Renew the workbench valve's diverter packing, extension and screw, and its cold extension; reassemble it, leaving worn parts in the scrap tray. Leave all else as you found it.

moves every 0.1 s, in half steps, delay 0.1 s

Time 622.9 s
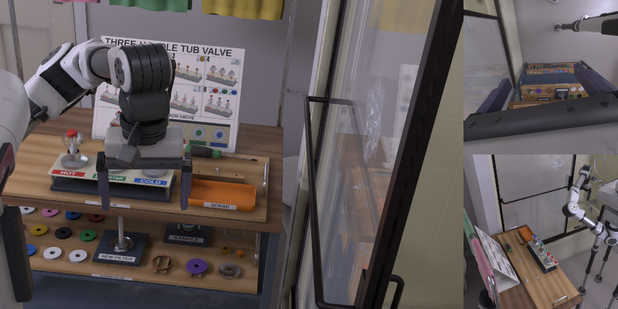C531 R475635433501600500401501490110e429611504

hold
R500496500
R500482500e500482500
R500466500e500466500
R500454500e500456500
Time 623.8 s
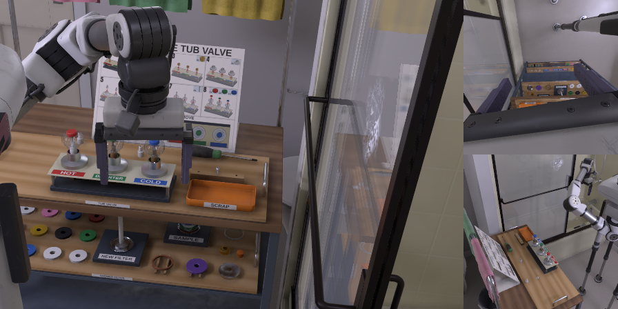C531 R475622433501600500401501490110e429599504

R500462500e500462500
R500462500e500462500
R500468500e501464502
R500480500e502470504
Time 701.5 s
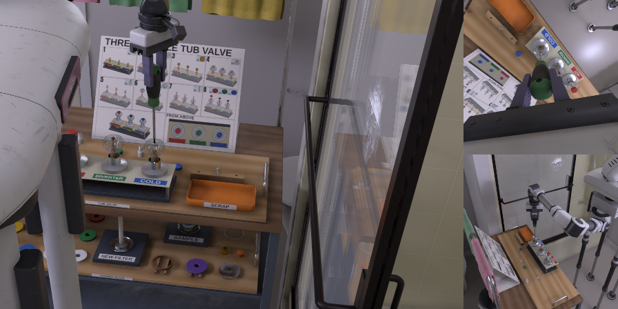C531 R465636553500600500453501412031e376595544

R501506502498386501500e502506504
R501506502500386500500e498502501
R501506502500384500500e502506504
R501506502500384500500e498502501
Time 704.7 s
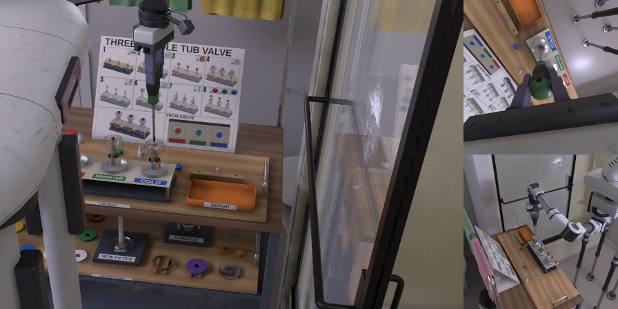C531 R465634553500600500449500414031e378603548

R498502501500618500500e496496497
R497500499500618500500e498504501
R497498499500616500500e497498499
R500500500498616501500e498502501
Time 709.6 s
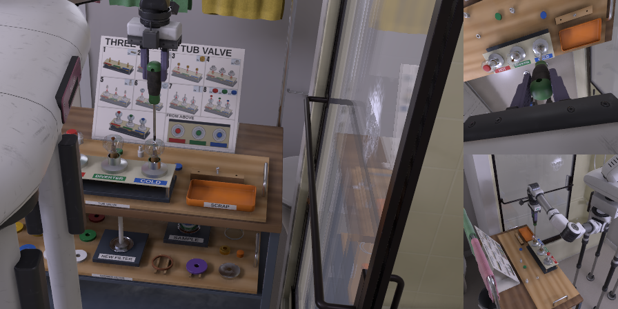C531 R465634553500600500597500475031e379603548

R501502497499618498500e498494496
R500502500499616498500e499498498
R499500498500616500500e500500500
R499500498500618500500e504504503
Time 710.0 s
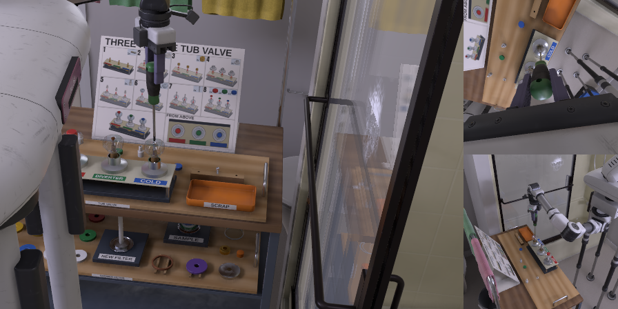C531 R465634553500600500543500410031e378602547

R499500498500618500500e499496498
R500500500499616498500e501504502
R499500498500616500500e500500500
R499500498500618500500e500502500
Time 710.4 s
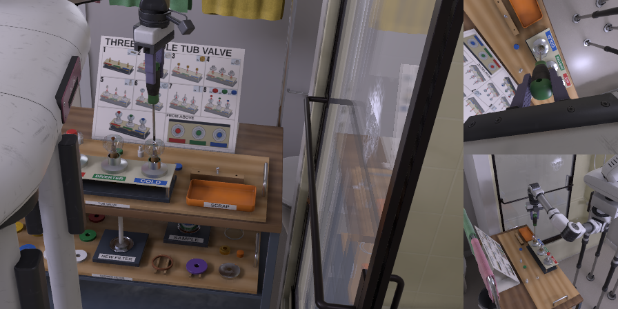C531 R465634553501600500459500409031e378603548

R498500501498618501500e498492496
R498500501498616501500e501504502
R498500501500616500500e498502501
R500502500499618498500e497498499
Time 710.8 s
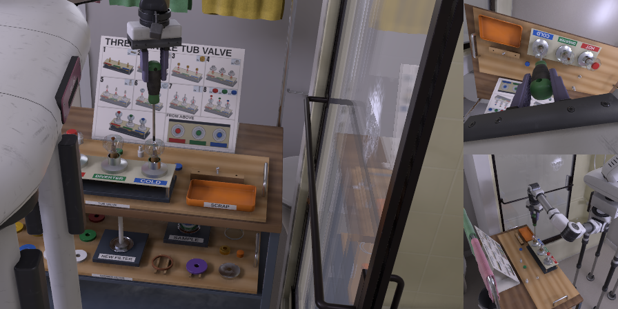C531 R465634553500600500404500473031e378603548

R500500500499618498500e497498499
R498500501500618500500e498502501
R498500501500608500500e497500499
R500502500500568500500
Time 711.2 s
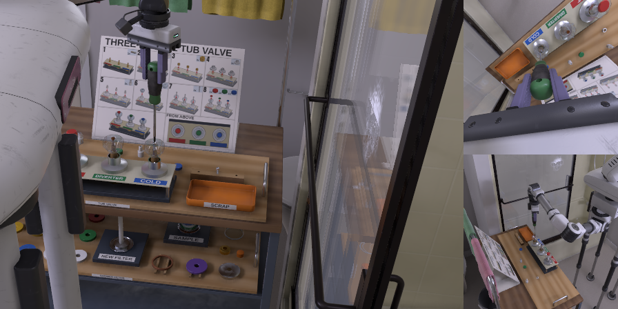C531 R465634553500600500418500557031e378603548

R500502500
R500506500
R500508500500496500500
R500508500500484500500
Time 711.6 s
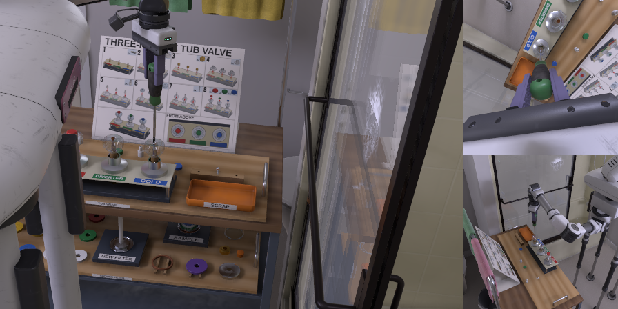C531 R465635553500600500438500578031e378603548

R500508500500466500500
R500506500500434500500
R500506500498402501500
R500506500498388501500e493472486
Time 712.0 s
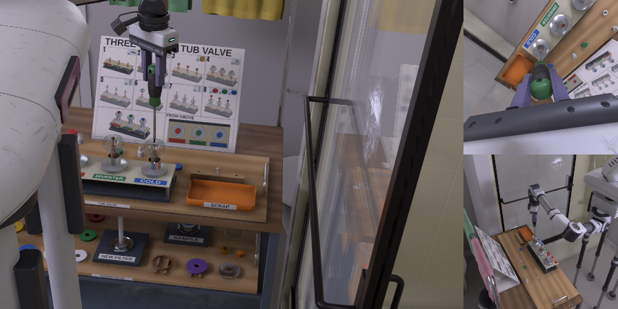C531 R465636553501600500414500551031e376599546

R502506499499384503500
R502506499499384503500e500482491
R502506499500384500500e498492496
R500506500500384500500e499504503
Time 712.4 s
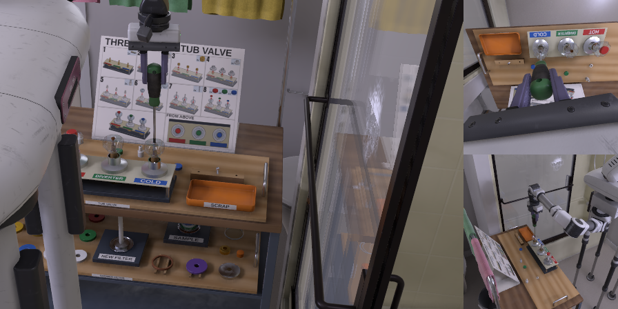C531 R465636553500600500402500480031e376595544

R501506502500384500500e501502502
R501506502498384501500e501504502
R501506502498384501500e501506502
R501506502500384500500e500500500
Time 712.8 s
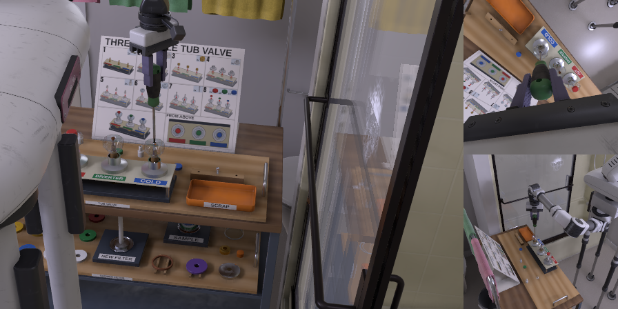C531 R465636553500600500451500413031e376595544

R501506502500384500500e502506504
R501506502500384500500e500500500
R501506502500384500500e501504502
R499506503500384500500e499506503
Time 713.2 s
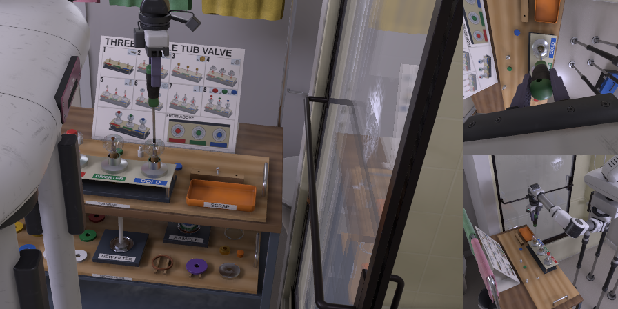C531 R465636553500600500543500410031e376595544

R499506503500384500500e498504501
R499506503500382500500e499506503
R500506500501382502500e500498500
R500506500501384502500e499504503
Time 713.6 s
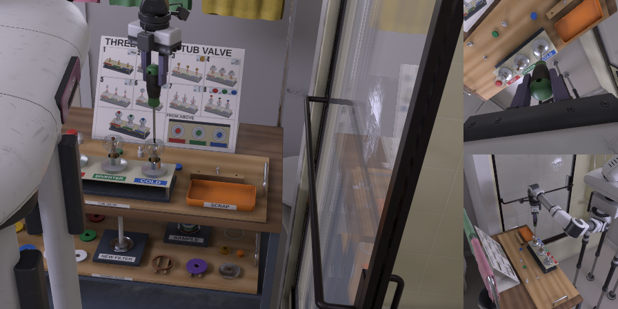C531 R465635553501600500593500463031e376596544

R498506501500384500500e496496497
R498506501500384500500e495492494
R498506501500392500500e499506503
R500506500498432501500
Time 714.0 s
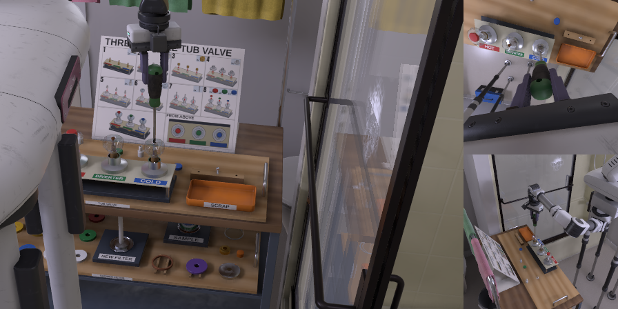C531 R465635553501600500589499546031e376594543

R501506502498474501500
hold
hold
R500494500500504500500
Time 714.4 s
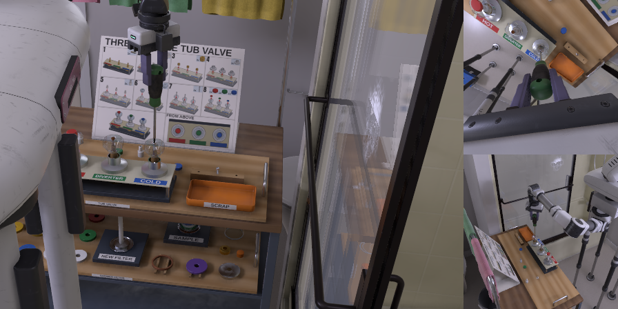C531 R465635553500600500571500571031e376595544

R500484500500514500500
R500486500500552500500
R500494500500594500500e511540522
R503500501500614500500
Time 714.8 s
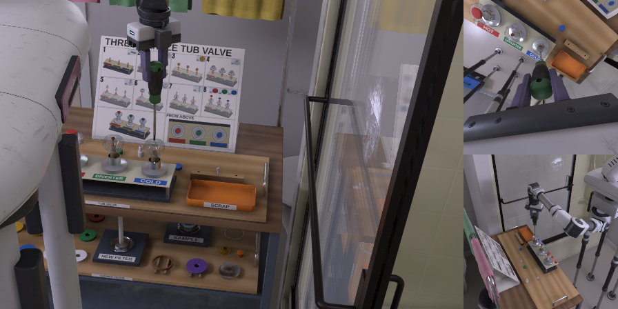C531 R465633553500600500582500557031e377596544

R503502501498616501500e509528513
R502500499500616500500e503512505
R501500497499618498500e500500500
R499500498499618498500e501504502
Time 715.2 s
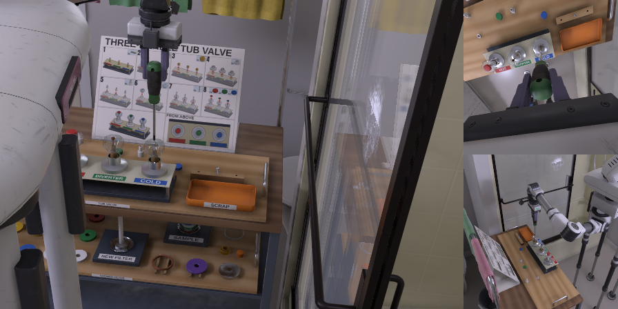C531 R465633553500600500597500475031e379602548

R500500500500616500500e499496498
R502500499500616500500e501504502
R501500497500616500500e500498500
R499502498500618500500e501506502
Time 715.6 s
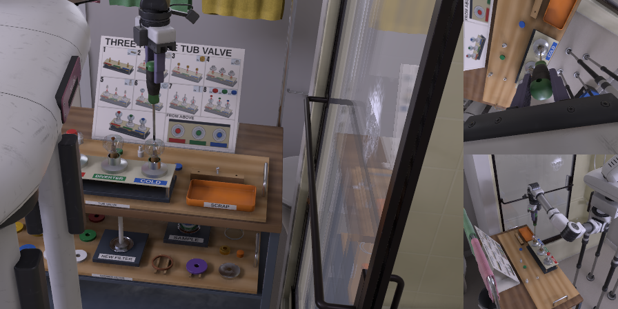C531 R465634553500600500544500410031e379603548

R497500499500618500500e497500499
R499500498497618499500e500502500
R499500498498616501500e499494498
R500502500500616500500e501504502
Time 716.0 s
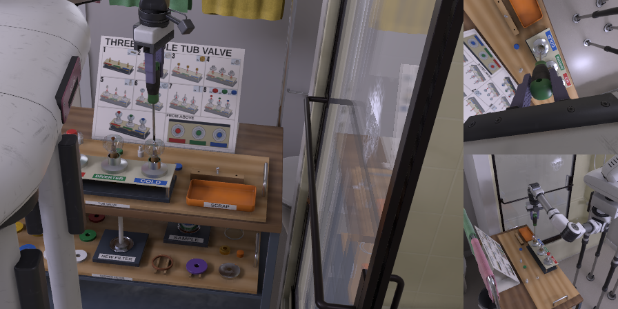C531 R465634553500600500459500409031e379603548

R500500500500618500500e497500499
R497500499499618498500e497498499
R497500499500616500500e497498499
R498500501500616500500e500500500
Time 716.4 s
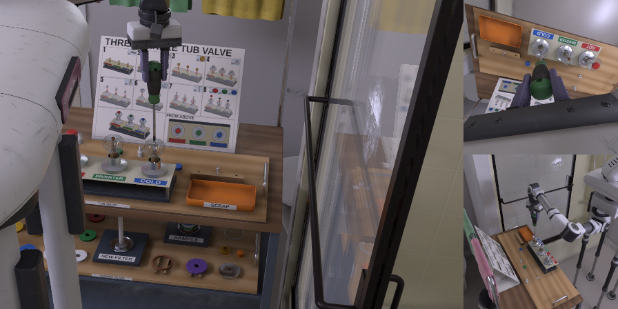C531 R465634553500600500404500473031e378603548

R499502503500618500500e503502501
R499500503498618501500e499496498
R500500500500610500500e500500500
R500500500500568500500
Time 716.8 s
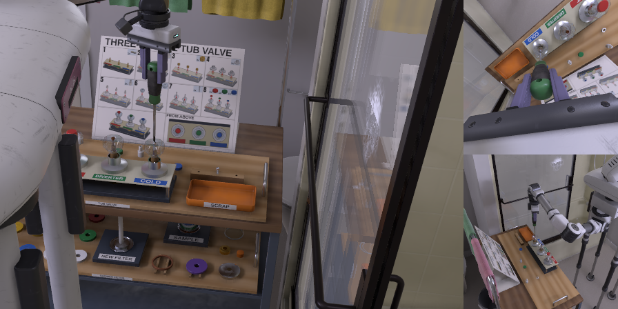C531 R465634553500600500424500565031e378603548

R500502500500524500500
R500506500
R500510500500494500500
R500508500500484500500
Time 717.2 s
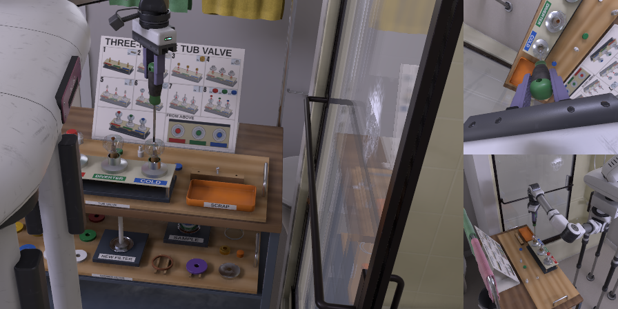C531 R465635553500600500438500579031e378604548

R500508500500468500500
R500506500500434500500
R500506500500402500500
R502506499498388501500e493472486
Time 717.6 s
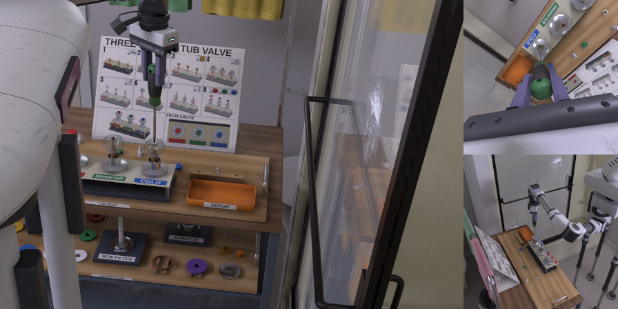C531 R465635553501600500414500551031e377600546

R502506499498384501500
R502506499500384500500e498484492
R502506499500384500500e497490495
R503506501498384501500e500498500
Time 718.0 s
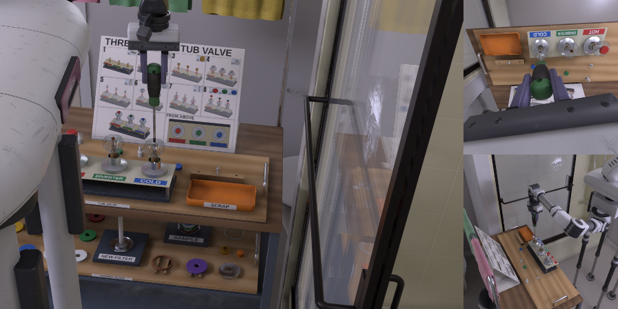C531 R465635553500600501402501480031e376596544

R501506502498384501500e499496498
R501506502500384500500e501504502
R501506502500382500500e498504501
R501506502500384500500e501504502
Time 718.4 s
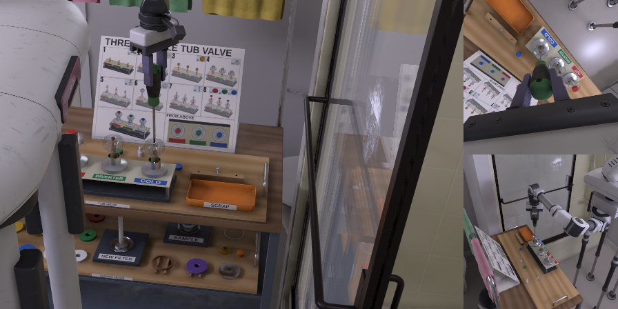C531 R465635553500600500451500413031e376595544

R501506502500384500500e499506503
R501506502500384500500e498502501
R501506502500384500500e499506503
R499506503500384500500e500500500
